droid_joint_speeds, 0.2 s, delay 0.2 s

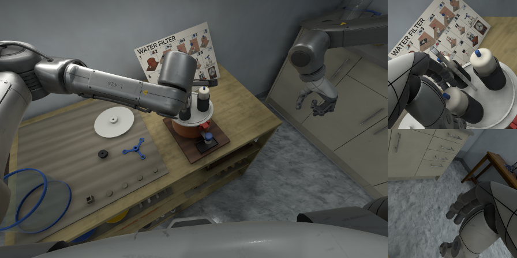R joints 90 78 -108 99 -94 96 -24, 490 -466 205, 0 0 -100, -51 -86 0, 42, tips 14 22 134, 26 79 135, 7 80 135, -11 44 71. L joints 79 35 -83 126 44 -96 110, 552 -14 223, -2 1 -100, -100 -4 2, 57, tips 13 -14 134, 26 -87 135, 6 -87 136, -11 -43 70. Torso joints 781. Base. Head -6 56. Camera 128 -9 668, 56 -6 -83, -10 -100 0

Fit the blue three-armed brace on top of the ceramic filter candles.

[0.00, -0.01, 0.00, 0.00, 0.00, 0.00, 0.01, 0.59, 0.000, 0.000, 0.000, 0.000, 0.000, 0.000, 0.000, 0.000, 0.000, 0.000, 0.000, 0.000, 0.19, 0.25, 0.17, 0.12, 0.24, 0.19, -0.33, 0.51, 0.003, -0.026, 0.000, 0.000, 0.026, 0.000, 0.001, 0.025, 0.000, 0.000, 0.000, 0.000, 0.002, 0.000, 0.000, 0.00, 0.00, 0.00]
